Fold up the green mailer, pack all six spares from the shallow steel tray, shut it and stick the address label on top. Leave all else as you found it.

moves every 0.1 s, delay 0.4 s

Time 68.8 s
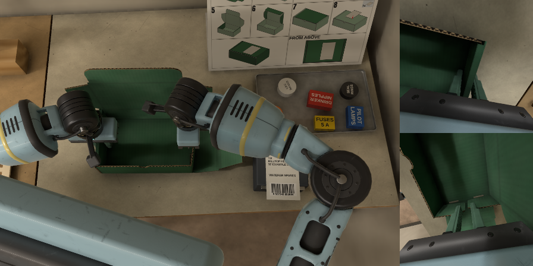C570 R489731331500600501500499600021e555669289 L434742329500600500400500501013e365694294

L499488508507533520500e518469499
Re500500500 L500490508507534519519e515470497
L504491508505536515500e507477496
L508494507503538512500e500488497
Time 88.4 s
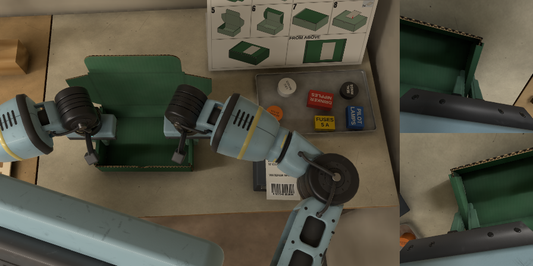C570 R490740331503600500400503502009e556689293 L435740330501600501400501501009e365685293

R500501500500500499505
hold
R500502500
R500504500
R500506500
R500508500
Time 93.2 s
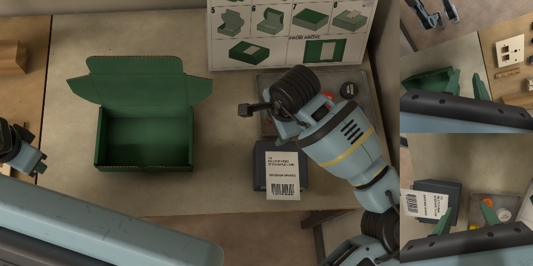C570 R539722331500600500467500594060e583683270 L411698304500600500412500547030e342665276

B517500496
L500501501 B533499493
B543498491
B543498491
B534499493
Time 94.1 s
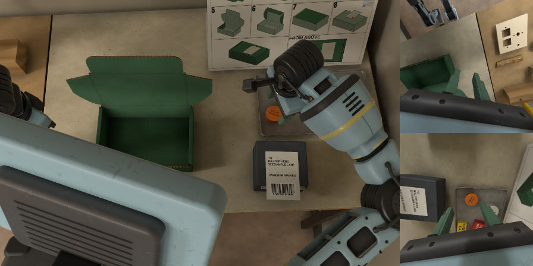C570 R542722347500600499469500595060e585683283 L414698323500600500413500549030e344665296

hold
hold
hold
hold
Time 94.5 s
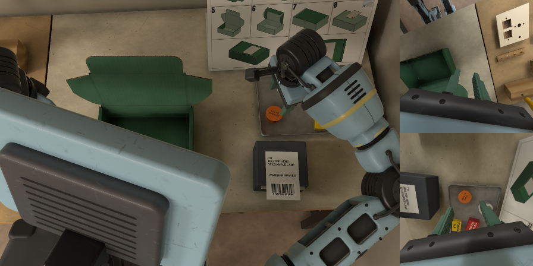C570 R544721350500600500470500595060e586683287 L415698327500600500413500550030e345665301

R500519499
R500538500
R501545499
R501541499
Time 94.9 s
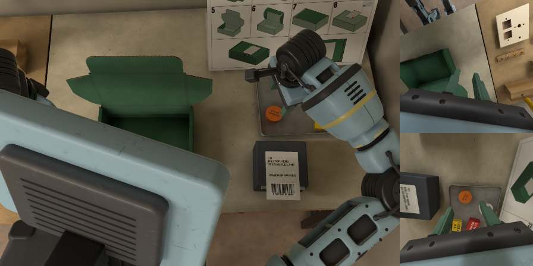C570 R543722350500600500470500595060e586683287 L415698327500600500413500550030e345665301

R500529499
R500515499
R500506500
R500502500500501500500
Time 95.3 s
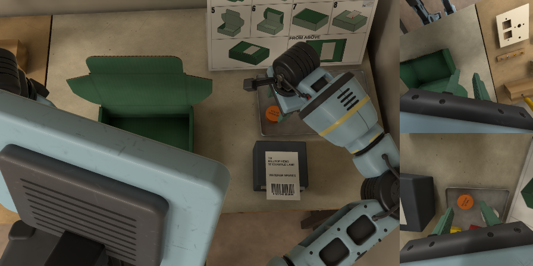C570 R544735350500600500470500595060e587688286 L415698327500600500413500550030e345665301

hold
R500499500500500500479
hold
hold
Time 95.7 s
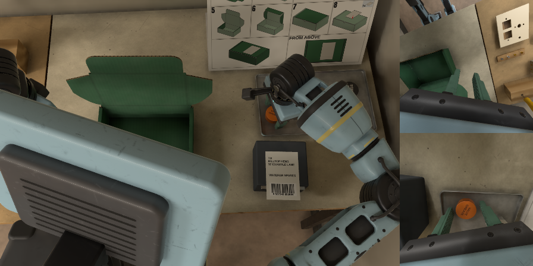C570 R544743349500600500470500595060e587692285 L415698327500600500413500550030e345665301

hold
hold
R500500500500500500496
hold
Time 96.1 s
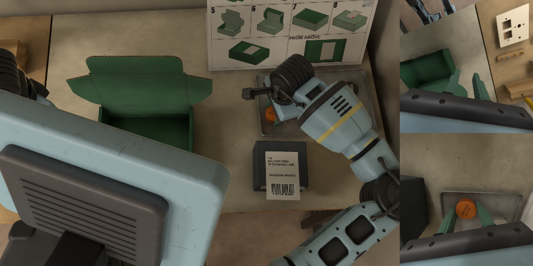C570 R544743349500600500470500595043e587692285 L415698327500600500413500550030e345665301

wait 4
R501500499
hold
R500500500
hold
R500499500
R500490500
R499477499
R492461497500499500500e498484502
R484453493500497500500e495480506
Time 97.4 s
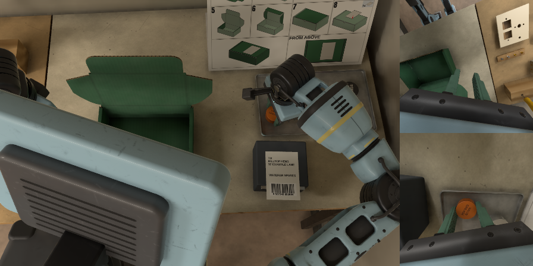C570 R544743349500600500470500595043e587692285 L415698327500600500413500550030e345665301

R471461482500493500500e493482506
R459475471500490500500
R454484466500489500500
R453487464499488500500
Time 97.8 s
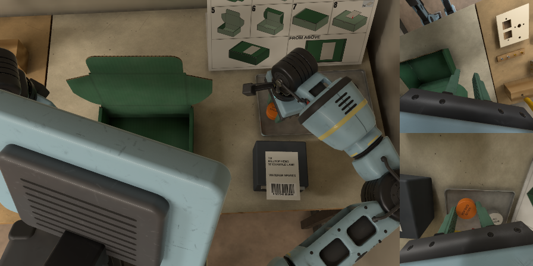C570 R543733349500600500470500595043e587688286 L415698327500600500413500550030e345665301

R452489465499488500500
R449491469499488500500
R445494479499488500500e468487528
R441497488499488500500e460488532
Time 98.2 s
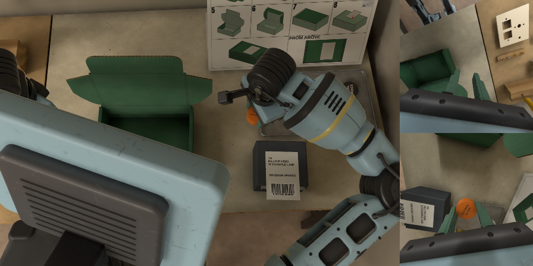C570 R526720338500600501457499590043e584682289 L415698327500600500413500550030e345665301

R440498493500488501500e453491532
R439498495500489501500e451492529
R440498496500493501500e448491525
R442502496e447494521
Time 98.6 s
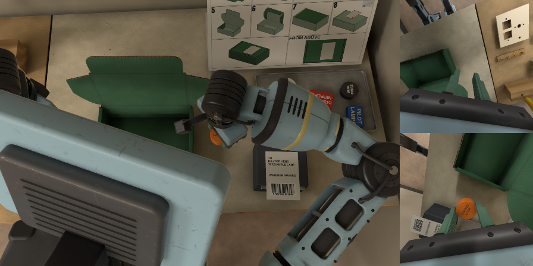C570 R504716326501600500441500581043e574677299 L415698327500600500413500550030e345665301

R453517496e457504516
R468534498e473513511
R484540500
R496539500
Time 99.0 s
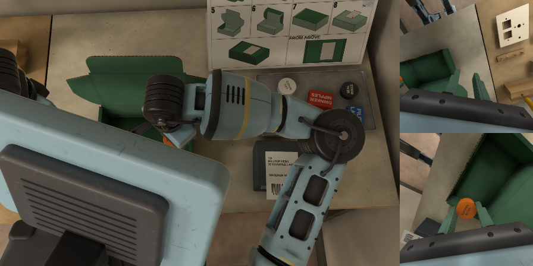C570 R477715324500600500430500571043e552673312 L415698327500600500413500550030e345665301

R500539500
R501537500
R501527500
R500515500
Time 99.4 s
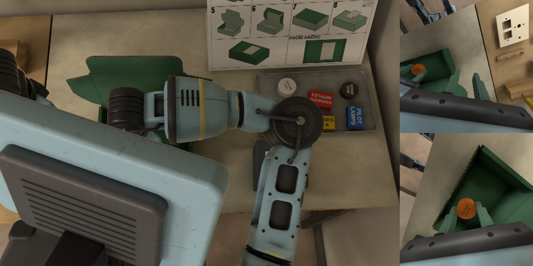C570 R461727323500600500430500571043e538677318 L415698327500600500413500550030e345665301

R500506500
hold
hold
R500500500
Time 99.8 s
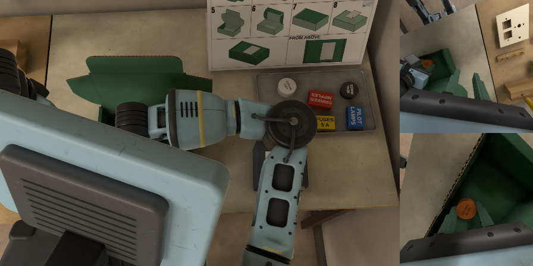C570 R462742323500600500429500571043e539686319 L415698327500600500413500550030e345665301

hold
hold
hold
R500500500500500500515
R500500500500500500509
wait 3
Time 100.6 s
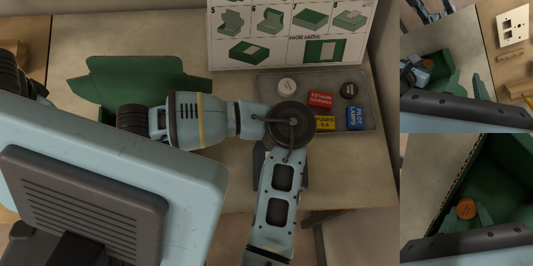C570 R461743323500600500429500571043e539687319 L415698327500600500413500550030e345665301

R500493500
R500483500
R500468500
R501455500
R514452504
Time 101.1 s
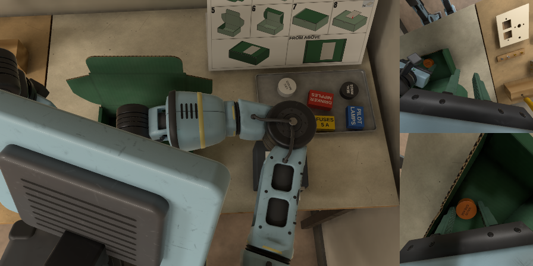C570 R461743323500600500429500571052e539687319 L415698327500600500413500550030e345665301

R532458508500500500513
R548474508e542489483
R559490504e551499478
R563498502500497499500e556507473
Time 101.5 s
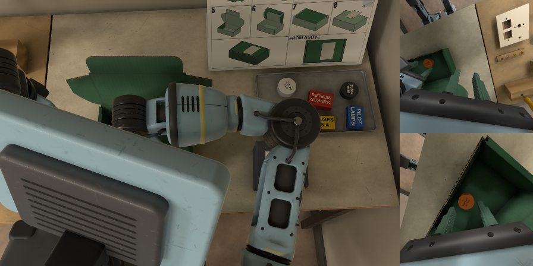C570 R462730323500600500430499571052e539680318 L415698327500600500413500550030e345665301

R564500502500494499500e551510470
R562501508500493499500e546510468
R560503516500493500500
R554506528500493500500
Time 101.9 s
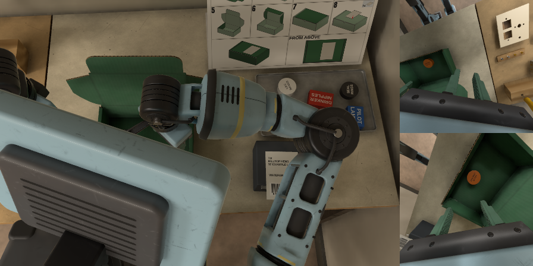C570 R481718325499600500430499571065e556675310 L415698327500600500413500550030e345665301

R548508540500493499500
R543510546500493499500
R542510548501493500500e502505498
R542510548501493500500e498502503
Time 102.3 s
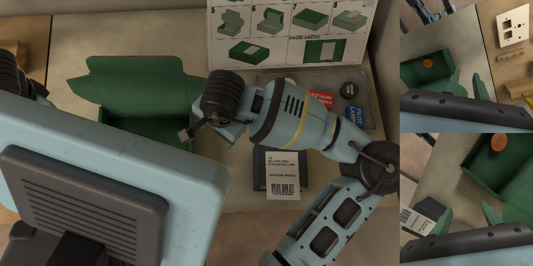C570 R509718328499600500423499564065e577680296 L415698327500600500413500550030e345666301

R543511548501493499500
R542514546501494499500
R541517543501495499500
R531517529
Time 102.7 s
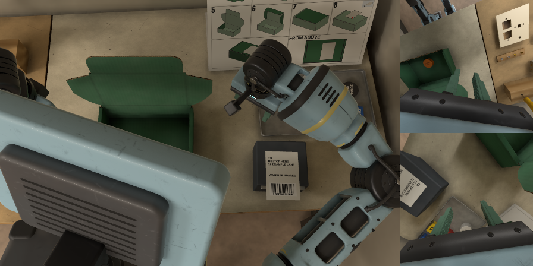C570 R529722347499600499417500555065e582685292 L415698327500600500413500550030e345665301

R517513512
R506507503
hold
hold
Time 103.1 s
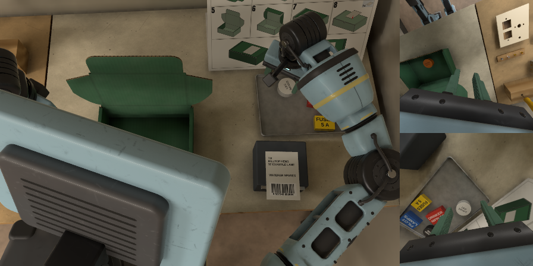C570 R551729367500600499412500547065e578687296 L415698327500600500413500550030e345665301

hold
hold
hold
R500519498
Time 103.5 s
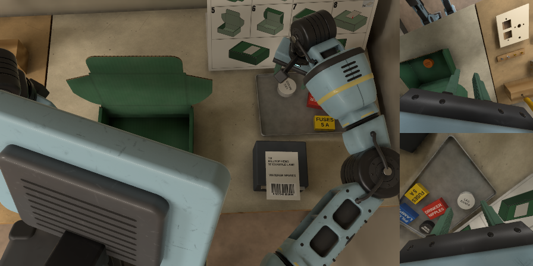C570 R553731368500600500411500546065e578688296 L415698327500600500413500550030e345665301

R500536497
R501531498
R501515499
R500505499
hold
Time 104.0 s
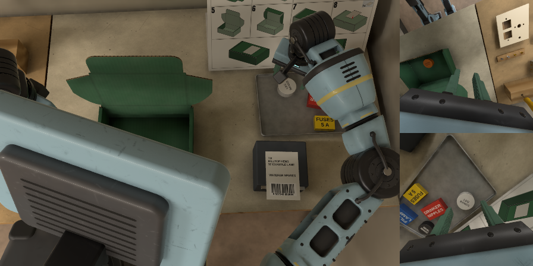C570 R553737368500600500411501546065e579691295 L415698327500600500413500550030e345665301

hold
R500500500500500500478
hold
hold
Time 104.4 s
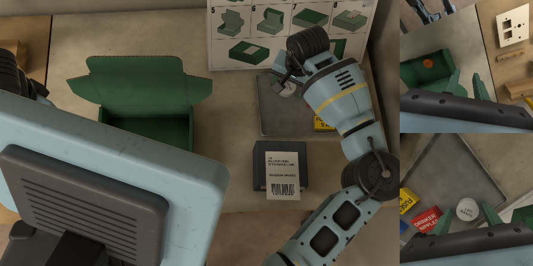C570 R554743367500600500411500546065e580693295 L415698327500600500413500550030e345665301

hold
hold
hold
R500489500500500500494
R499476500
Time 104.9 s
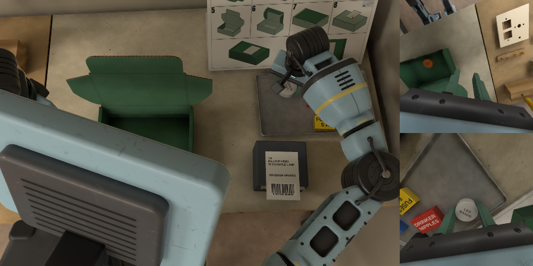C570 R554743367500600500411500546047e580693295 L415698327500600500413500550030e345665301

R491460496e498482501
R482452490e498478500
R471462476500502500500
R462479462499505500500
R458488455499506500500
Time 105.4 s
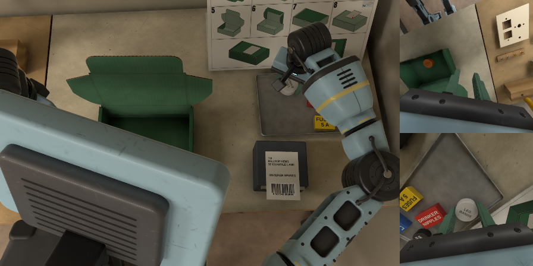C570 R554738367500600500411500546046e580691295 L415698327500600500413500550030e345665301

R457491454499506501500
R456492454499506501500
R456492454499507501500e497493502
R455492456499507500500e492490507
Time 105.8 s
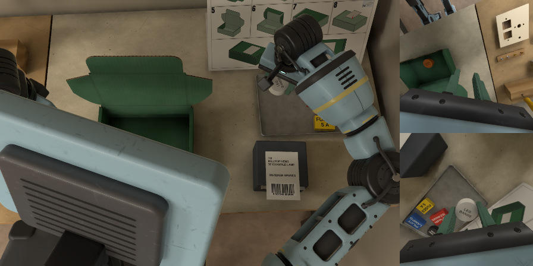C570 R541723358501600501413500550046e581685293 L415698327500600500413500550030e345665301

R452492459499506500500e484487514
R447495470498506501500e475488522
R441497482499506501500
R437499491499506501500
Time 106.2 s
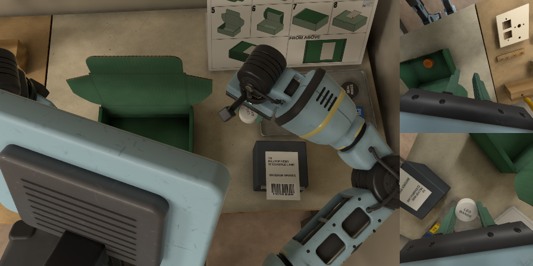C570 R522718338500600501418500558046e581683292 L415698327500600500413500550030e345665301

R436499495499506501500
R436499496499505500500e445489527
R436499496500504500500e442488522
R436499496e441490517
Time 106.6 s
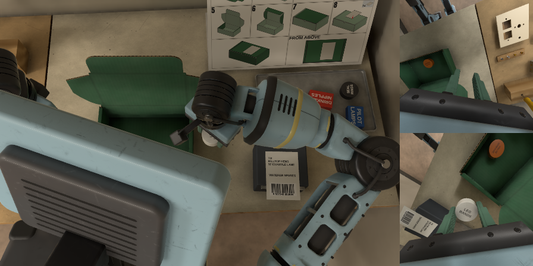C570 R499716325501600500424500565046e570677302 L415698327500600500413500550030e345666301

R439502497e444494512
R451517498
R465533499
R482540500
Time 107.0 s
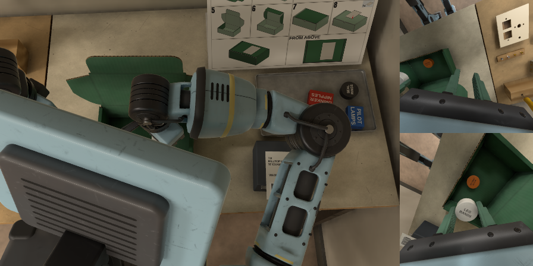C570 R470715324501600499430501571046e546672314 L415698327500600500413500550030e345665301

R495540501
R500539500
R500536500
R500527500
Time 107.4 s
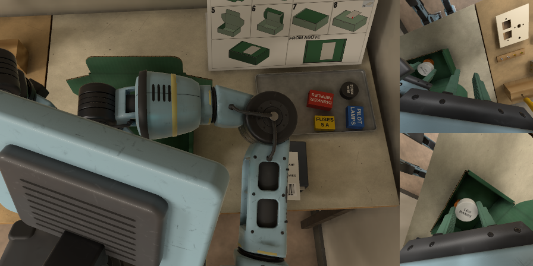C570 R448723323501600500430501571046e525674319 L415698327500600500413500550030e345666301

R500515500
R500506500
hold
hold
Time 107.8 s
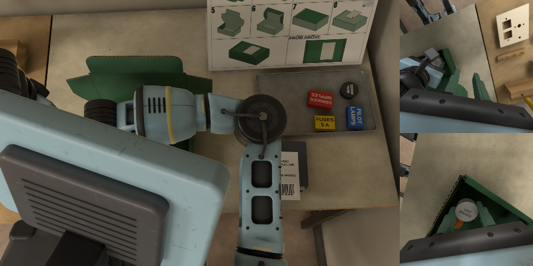C570 R447740323500600500430500571046e524683321 L415698327500600500413500550030e345665301

R501501500499500500514
R501501500499500500509
R500501500
hold
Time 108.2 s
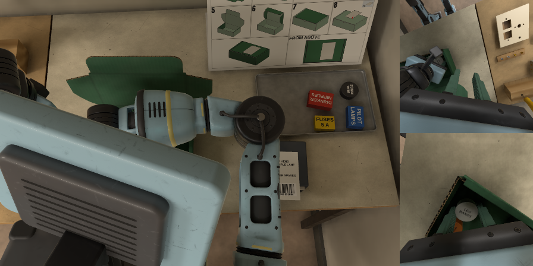C570 R447743323500600501430500571046e524686321 L415698327500600500413500550030e345665301

R500498500
R500490500
R500479500
R500464500e500478497 Le500500500
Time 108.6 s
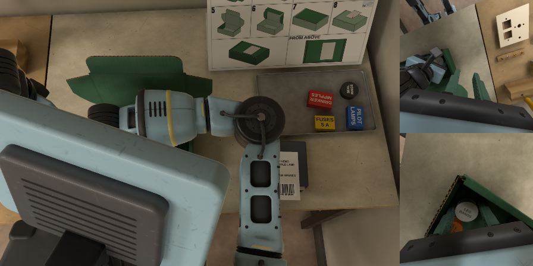C570 R447744323500600500430500571055e524686321 L415698327500600500413500550030e345666301

R503453501e504471495
R519453505
R537461508
R553477507
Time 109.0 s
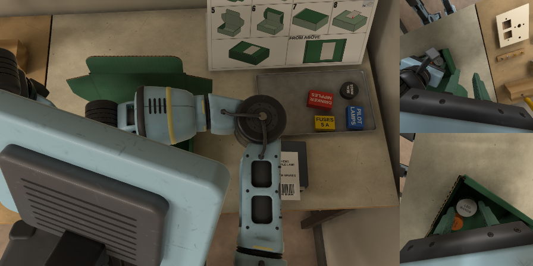C570 R447737323500600500430500571055e524684321 L415698327500600500413500550030e345666301

R562492504500500500507
R566499502
R566500501e560505475
R566500501500499499500
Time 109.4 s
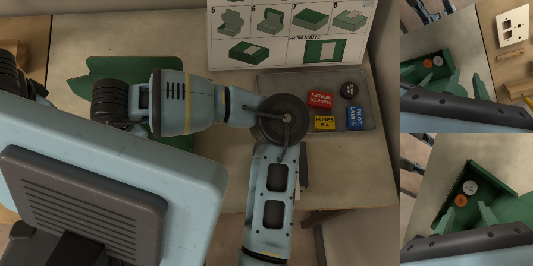C570 R458719325500600500430500571055e532673318 L415698327500600500413500550030e345666301

R566501502
R565503507500499500500
R564503514e542510463
R562504522
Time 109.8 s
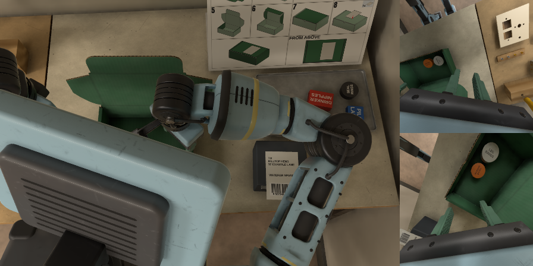C570 R487717325500600500430500571062e558675309 L415698327500600500413500550030e345665301

R560506527501499499500
R559507530
R558507531
R558507532
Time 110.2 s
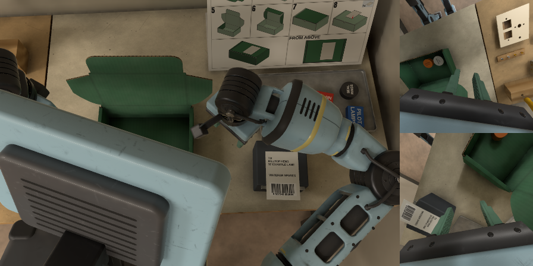C570 R516718329499600500429500570062e580680293 L415698327500600500413500550030e345665301

R558507532501499499500e504502491
R559507532e502500497
R559506533501499500500e499501502
R558507532e495501508
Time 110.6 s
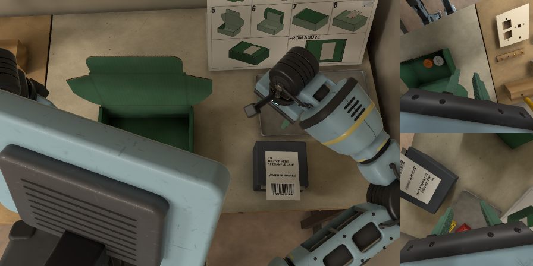C570 R545722343499600500428500569062e589686282 L415698327500600500413500550030e345665301

R558508532501499499500
R554511529
R551514526
R537514517
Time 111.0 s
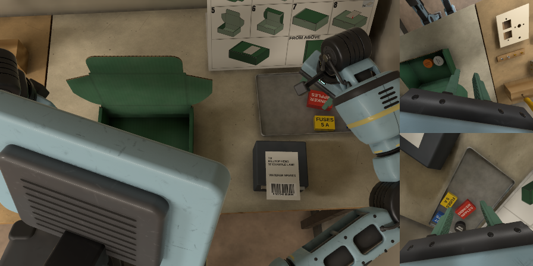C570 R568724354499600500427499568062e590686281 L415698327500600500413500550030e345665301

R520513508
R507508503
hold
hold
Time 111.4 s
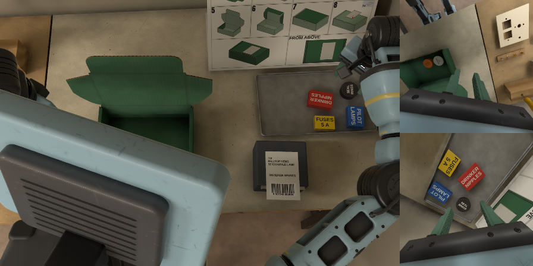C570 R593730365499600499426499568062e584687290 L415698327500600500413500550030e345665301

R500500501
hold
hold
hold
